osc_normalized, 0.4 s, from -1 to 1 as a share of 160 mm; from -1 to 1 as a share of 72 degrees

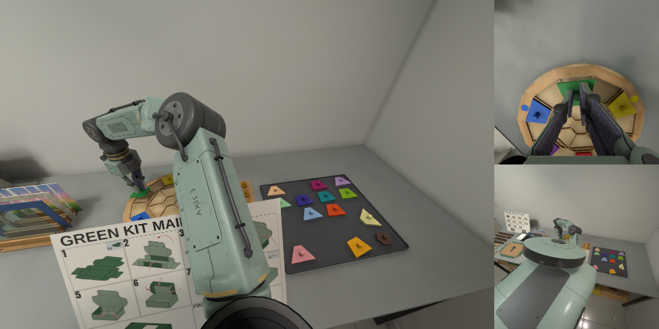R 635 472 870, 0 0 -100, 99 -16 0, 10. Base. Camera 240 10 1353, 76 10 -64, 12 -99 0

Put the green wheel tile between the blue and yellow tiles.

[0.001, 0.002, -0.148, 0.001, -0.001, -0.011, 1.00, 0.000, 0.000, 0.000]
